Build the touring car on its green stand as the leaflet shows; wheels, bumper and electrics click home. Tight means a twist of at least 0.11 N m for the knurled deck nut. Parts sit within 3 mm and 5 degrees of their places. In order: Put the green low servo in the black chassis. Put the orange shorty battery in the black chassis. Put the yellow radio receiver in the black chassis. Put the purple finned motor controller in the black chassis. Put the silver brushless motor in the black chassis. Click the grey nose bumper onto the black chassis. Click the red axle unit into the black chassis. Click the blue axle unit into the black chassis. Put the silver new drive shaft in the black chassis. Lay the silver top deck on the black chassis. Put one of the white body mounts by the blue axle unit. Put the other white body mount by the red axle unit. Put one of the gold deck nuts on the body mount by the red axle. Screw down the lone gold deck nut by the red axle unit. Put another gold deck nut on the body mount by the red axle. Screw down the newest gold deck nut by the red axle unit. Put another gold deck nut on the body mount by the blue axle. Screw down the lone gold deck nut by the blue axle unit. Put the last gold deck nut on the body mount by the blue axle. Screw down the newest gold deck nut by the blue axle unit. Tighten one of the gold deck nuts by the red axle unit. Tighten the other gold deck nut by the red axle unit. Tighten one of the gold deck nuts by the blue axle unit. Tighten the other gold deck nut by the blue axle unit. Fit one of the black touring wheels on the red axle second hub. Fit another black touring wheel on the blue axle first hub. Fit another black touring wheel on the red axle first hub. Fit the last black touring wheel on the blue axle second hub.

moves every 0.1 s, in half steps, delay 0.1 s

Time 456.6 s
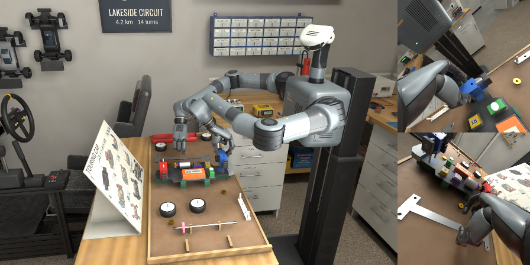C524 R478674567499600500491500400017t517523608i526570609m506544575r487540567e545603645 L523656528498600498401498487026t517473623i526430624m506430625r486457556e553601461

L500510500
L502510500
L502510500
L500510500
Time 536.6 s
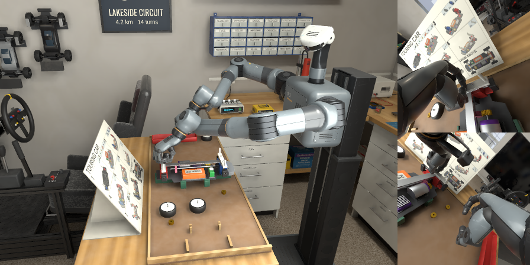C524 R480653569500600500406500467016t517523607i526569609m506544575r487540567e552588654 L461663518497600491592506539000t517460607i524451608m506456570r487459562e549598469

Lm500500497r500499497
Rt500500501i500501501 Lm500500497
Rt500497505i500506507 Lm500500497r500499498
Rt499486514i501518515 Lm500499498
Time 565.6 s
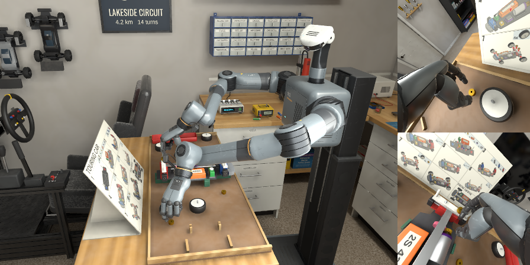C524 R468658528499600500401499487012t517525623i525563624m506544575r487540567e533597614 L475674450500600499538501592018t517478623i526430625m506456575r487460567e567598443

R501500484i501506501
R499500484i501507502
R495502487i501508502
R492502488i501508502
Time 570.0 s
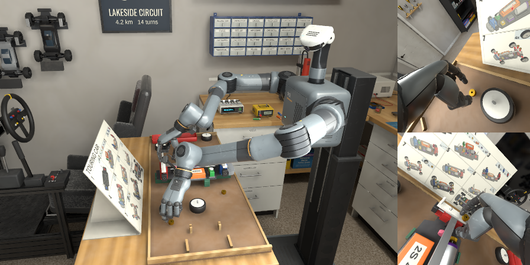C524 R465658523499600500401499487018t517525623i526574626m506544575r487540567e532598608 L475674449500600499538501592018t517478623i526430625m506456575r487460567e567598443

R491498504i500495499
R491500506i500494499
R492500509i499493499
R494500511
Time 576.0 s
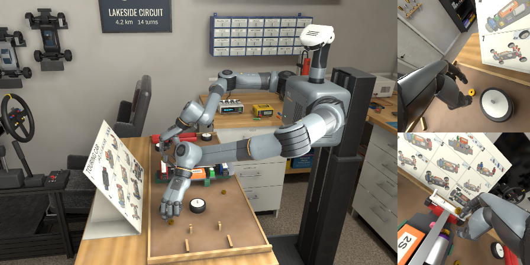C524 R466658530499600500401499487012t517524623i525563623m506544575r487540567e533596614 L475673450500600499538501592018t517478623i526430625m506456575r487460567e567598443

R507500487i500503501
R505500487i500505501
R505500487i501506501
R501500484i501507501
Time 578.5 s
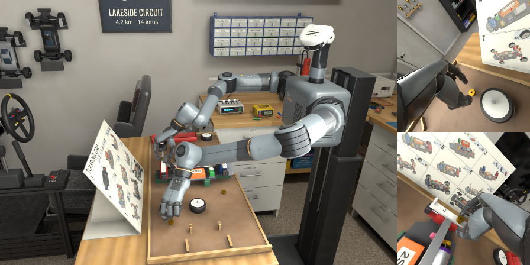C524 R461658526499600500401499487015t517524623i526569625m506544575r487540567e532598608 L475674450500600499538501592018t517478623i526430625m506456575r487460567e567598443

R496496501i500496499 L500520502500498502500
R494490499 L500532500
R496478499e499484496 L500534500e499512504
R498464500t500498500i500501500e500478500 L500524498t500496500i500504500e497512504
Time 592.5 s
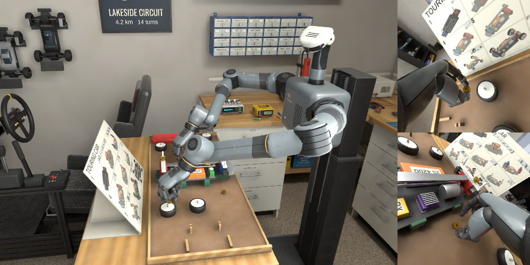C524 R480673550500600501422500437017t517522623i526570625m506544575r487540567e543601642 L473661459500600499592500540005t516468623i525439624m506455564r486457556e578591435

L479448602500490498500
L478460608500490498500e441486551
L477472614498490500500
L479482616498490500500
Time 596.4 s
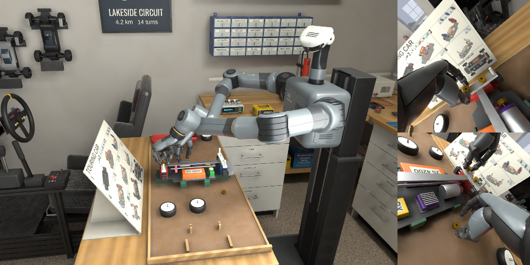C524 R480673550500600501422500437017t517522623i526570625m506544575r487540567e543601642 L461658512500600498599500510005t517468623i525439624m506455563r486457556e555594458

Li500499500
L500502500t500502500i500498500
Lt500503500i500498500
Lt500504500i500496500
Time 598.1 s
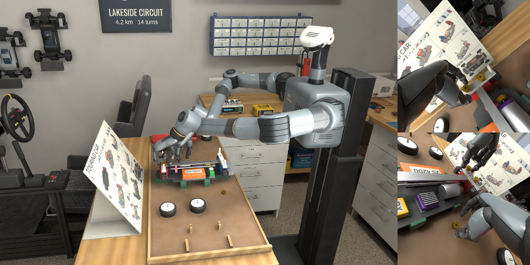C524 R480673550500600500422500437017t517522623i526570625m506544575r487540567e543601642 L462658512500600498600500507015t517475624i525432625m506457575r487460567e556594456

L509496498502500500500
L505498503i500502499
L504498509i500503499
L505500513
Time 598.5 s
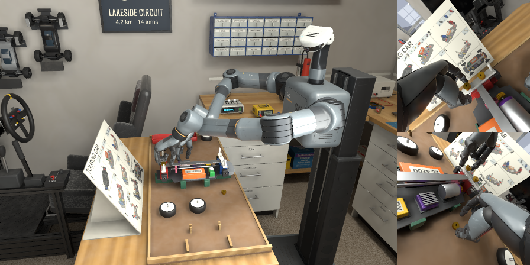C524 R480673550500600501422500437017t517522623i526570625m506544575r487540567e543601642 L464658512500600500600500507016t517475624i526429626m506457575r487460567e557594455

L508500512i500504499
L510500510i500505499
L511498506
L511500504i499506499
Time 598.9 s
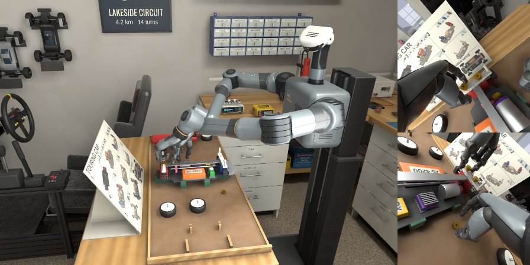C524 R480673550500600501422500437017t517522623i526570625m506544575r487540567e542601642 L465658514500600500600500507016t517475624i526429625m506457575r487460567e557594455

L514500501
L515500499i500505499
L513500496
L511500494
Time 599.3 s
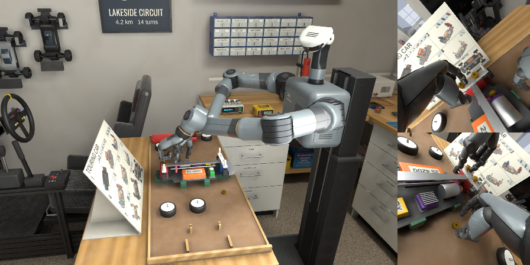C524 R480673550500600500422500437017t517522623i526570625m506544575r487540567e543601642 L467658515500600500600500506014t517475624i525433625m506457575r487460567e558594454

L512500492
L510500490
L506502489i500499500
L504502489i500498500
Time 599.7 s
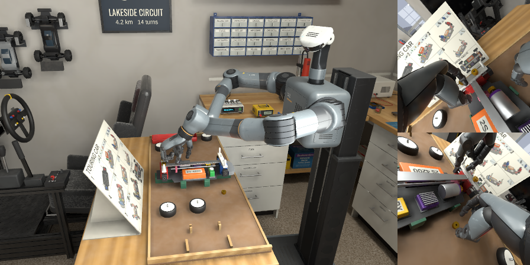C524 R480673550500600500422500437017t517522623i526570625m506544575r487540567e543601642 L470658514500600500600500506013t517475624i525436624m506457575r487460567e559593452

L503502486i500497501e505490495
L501502486i500496501e505490495
L499502485i500495501e503498496
L495502485i501494501
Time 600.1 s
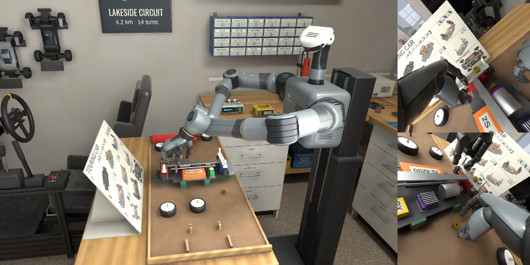C524 R480673550499600500422500437017t517522623i526570625m506544575r487540567e543601642 L471658512500600500600500506013t517475624i525436624m506457575r487460567e560592451

L493502486i501493501
L490502488i501492502
L490502490i501492502
L487502491i501491502
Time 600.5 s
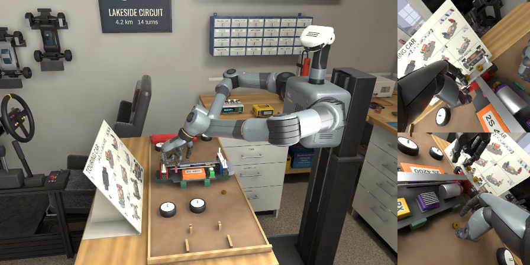C524 R480673550499600501422500437017t517522623i526570625m506544575r487540567e542601642 L470658509500600500600500506013t517475624i525436624m506457575r487460567e561592450

L485502495
L484502499i501491501
L487502505
L488500508
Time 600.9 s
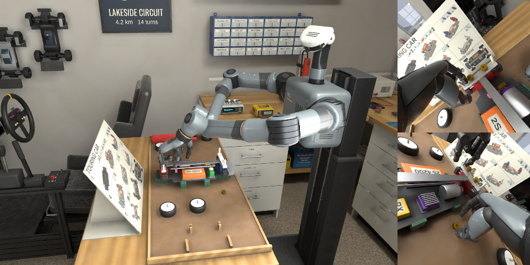C524 R480673550500600501422500437017t517522623i526570625m506544575r487540567e542601642 L467658508500600500600500507017t517475624i526427626m506457575r487460567e560593451

L490498508i500500501
L490498508i500502500
L492498509i500503500
L494500509i500505499
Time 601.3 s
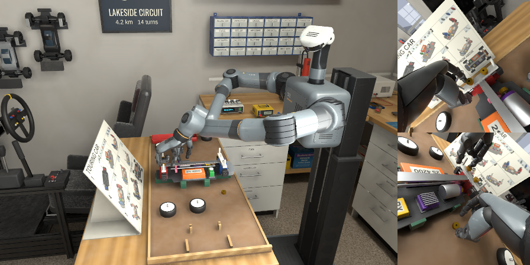C524 R480673550499600501422500437017t517522623i526570625m506544575r487540567e542601642 L465658509500600500600500507018t517475624i526426626m506457575r487460567e559593453

L496500509i500505499
L498498512i500505499
L500498512i500505499
L501500515i500505499
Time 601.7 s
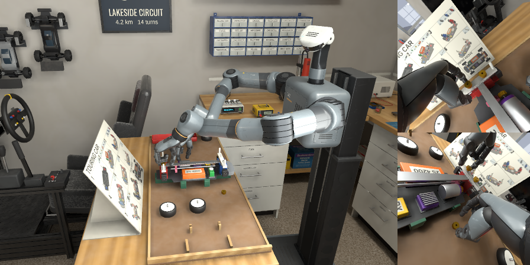C524 R480673550500600501422500437017t517522623i526570625m506544575r487540567e543601642 L464658511500600500600500507016t517475624i526429625m506457575r487460567e558593454

L505500513i499506499
L508498512
L510498510i499507499
L513500509
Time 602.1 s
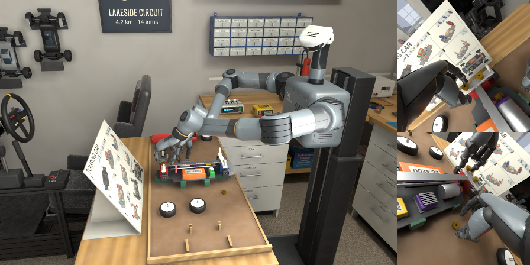C524 R480673550500600501422500437017t517522623i526570625m506544575r487540567e543601642 L464658513500600500600500507016t517476624i526429625m506457575r487460567e557594455

L513500505
L514500503i499507498
L514500501
L515500497
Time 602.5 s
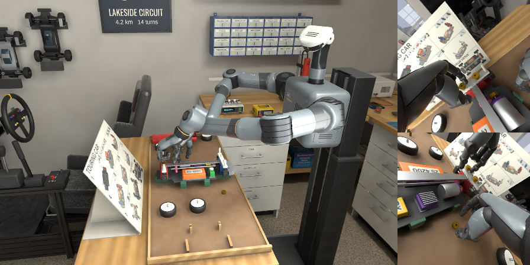C524 R480673550500600500422500437017t517522623i526570625m506544575r487540567e543601642 L466658515500600500600500506015t517476624i525432625m506457575r487460567e557594455

L513500495
L511500494
L510500492i500499501
L508502489i500498501
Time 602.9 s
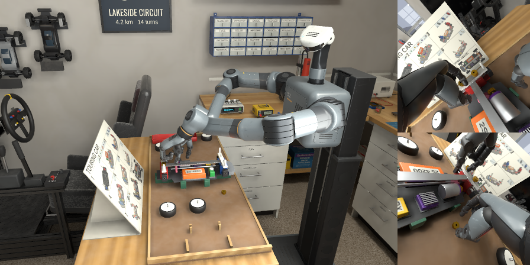C524 R480673550500600500422500437017t517522623i526570625m506544575r487540567e543601642 L469658515500600500600500506012t517475624i525437623m506457575r487460567e558593453

L506502489i500496501
L505502487i500496501
L501502486i500495501
L499502485i500495501
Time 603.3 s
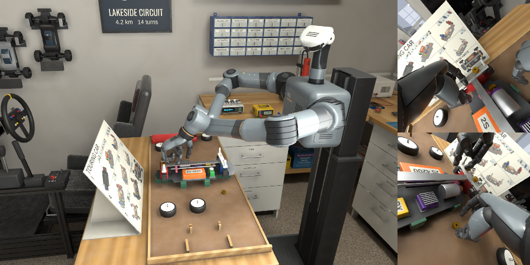C524 R480673550499600500422500437017t517522623i526570625m506544575r487540567e543601642 L471658513500600500600500506013t517475624i525436624m506457575r487460567e560593451

L496502487i501494501e502490498
L495502487i501493501e502492498
L490502488i501492502
L488502489i501491502
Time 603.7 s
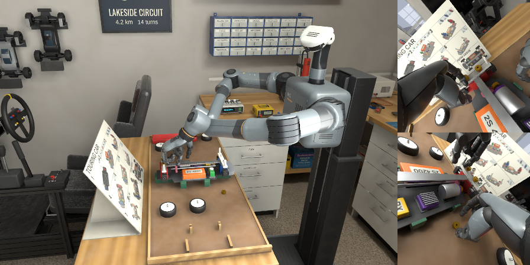C524 R480673550499600500422500437017t517522623i526570625m506544575r487540567e543601642 L471658510500600500600500506012t517475624i525436624m506457575r487460567e561592450

L487502491
L487502495i501491501
L486502499i501491501
L487502504
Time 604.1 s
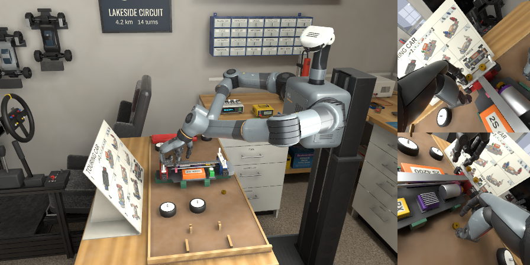C524 R480673550499600501422500437017t517522623i526570625m506544575r487540567e542601642 L469658508500600500600500507014t517475624i525433625m506457575r487460567e561592450

L489500506
L488498508i500499500
L490498508i500502500
L492498509i500503500
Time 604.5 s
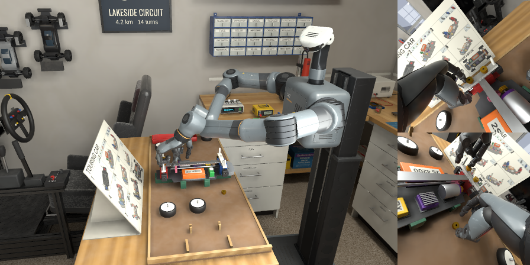C524 R480673550500600501422500437017t517522623i526570625m506544575r487540567e542601642 L466658508500600500600500507018t517475624i526425626m506457575r487460567e559593452

L492498509i500504499
L494498511i500505499
L496500511i500505499
Li500505499
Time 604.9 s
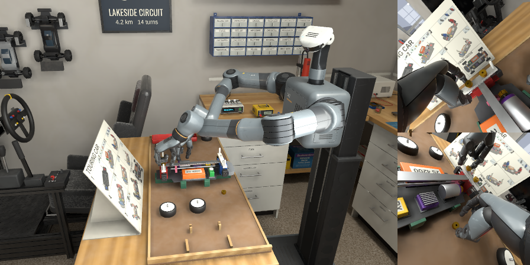C524 R480673550500600501422500437017t517522623i526570625m506544575r487540567e543601642 L464658510500600500600500507017t517475624i526428625m506457575r487460567e558593454

L501500504
Li500505499
hold
L504498503i499505499
Li499506499
hold
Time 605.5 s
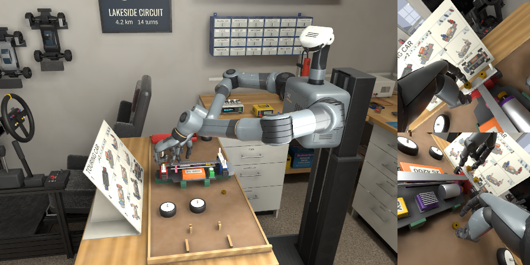C524 R480673550500600501422500437017t517522623i526570625m506544575r487540567e543601642 L463658511500600500600500507016t517476624i526430625m506457575r487460567e557594455

L503498505
L504500509
L505500513i499506499
L507498514
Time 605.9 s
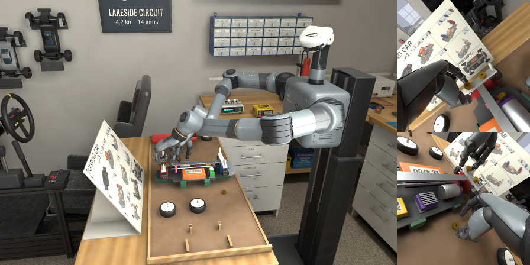C524 R480673550500600501422500437017t517522623i526570625m506544575r487540567e542601642 L463658511500600500600500507015t517475624i526431625m506457575r487460567e557594455

L510498512i499507499
L513500509
L515500507i499508499
L514500503
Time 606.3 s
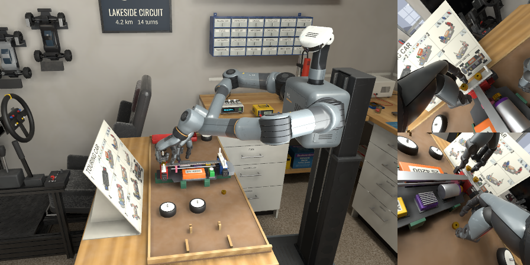C524 R480673550500600501422500437017t517522623i526570625m506544575r487540567e543601642 L465658514500600500600500506015t517475624i526431625m506457575r487460567e557594455

L515500499
L513500496i500504499
L513500495
L514500493i500501499
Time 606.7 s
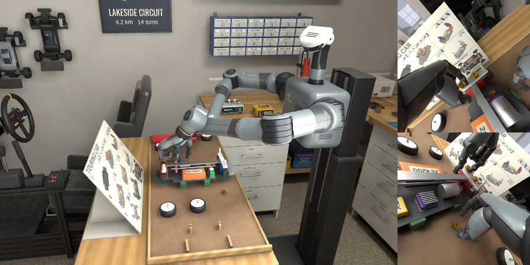C524 R480673550500600500422500437017t517522623i526570625m506544575r487540567e543601642 L467658515500600500600500506013t517475624i525436625m506457575r487460567e558594454

L510500490i500499500
L508500491i500496500
L506502489i500495501
L505502487i500495501
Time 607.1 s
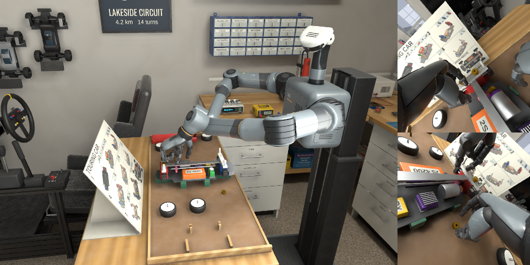C524 R480673550500600500422500437017t517522623i526570625m506544575r487540567e543601642 L470658514500600500600500506012t517475624i525437624m506457575r487460567e559593452

L503502484i500495501
L499502484i500495501e505490495
L497504483i501494501e503494496
L495504485
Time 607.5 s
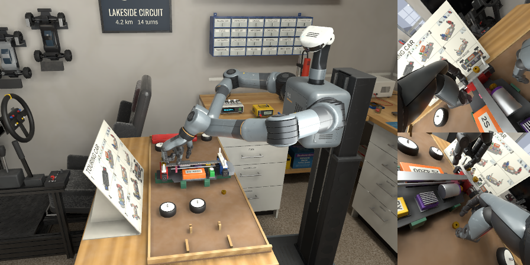C524 R480673550499600500422500437017t517522623i526570625m506544575r487540567e543601642 L471658512500600500600500506013t517475624i525435624m506457575r487460567e560592451

L493504486i501493501
L490504488i501492501
L488504489
L487504491i501491502
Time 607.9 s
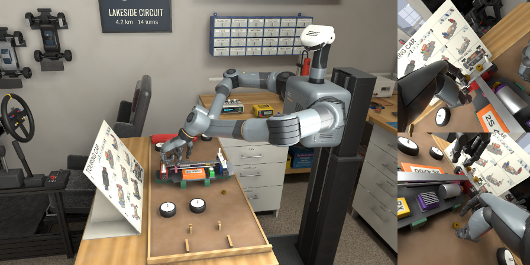C524 R480673550499600501422500437017t517522623i526570625m506544575r487540567e542601642 L470658509500600500600500506013t517475624i525435624m506457575r487460567e561592450

L485502495i501490502
L486502499i501490502
L487502505
L489500506
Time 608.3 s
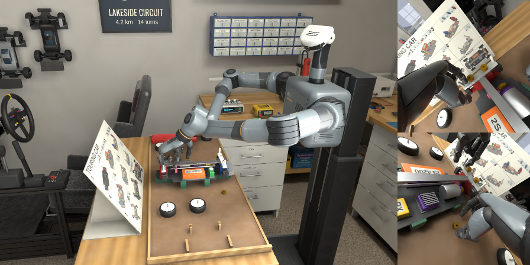C524 R480673550500600501422500437017t517522623i526570625m506544575r487540567e542601642 L467658508500600500600500507017t517475624i526426626m506457575r487460567e560593451

L491498506i500501500
L491498506i500502500
L492500509i500504500
L494500511i500505499
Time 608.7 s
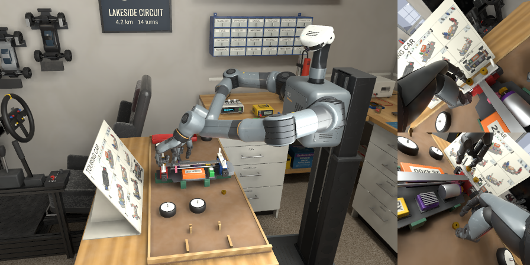C524 R480673550499600501422500437017t517522623i526570625m506544575r487540567e542601642 L465658509500600500600500507018t517475624i526426626m506457575r487460567e558593453

L496500509i500505499
L498500510i500505499
L502500513i500505499
L503498515
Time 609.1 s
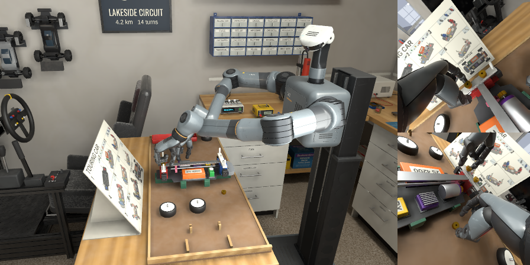C524 R480673550500600501422500437017t517522623i526570625m506544575r487540567e542601642 L464658511500600500600500507016t517475624i526429625m506457575r487460567e557594455

L505498513i500505499
L508500512i499506499
L512500511
L513500509i499507499
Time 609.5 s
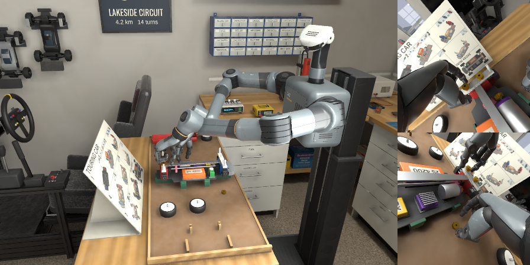C524 R480673550500600501422500437017t517522623i526570625m506544575r487540567e542601642 L464658513500600499600500507016t517476624i526429625m506457575r487460567e557594455

L513500505
L514500501i499507498
L515500499
L515500497
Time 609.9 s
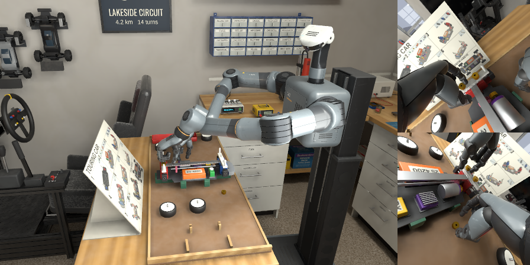C524 R480673550500600500422500437017t517522623i526570625m506544575r487540567e543601642 L466658515500600500600500506015t517475624i525432625m506457575r487460567e557594455

L514500493
L512500492
L510502490i500499501e505490495
L508502489i500498501e505488495
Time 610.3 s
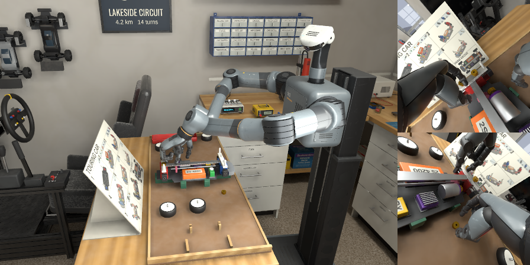C524 R480673550500600500422500437017t517522623i526570625m506544575r487540567e543601642 L469658514500600500600500506012t517475624i525437623m506457575r487460567e558594453

L504500489i500497501e506498493
L503500486i500496501
L501502484
L499502484i500495501
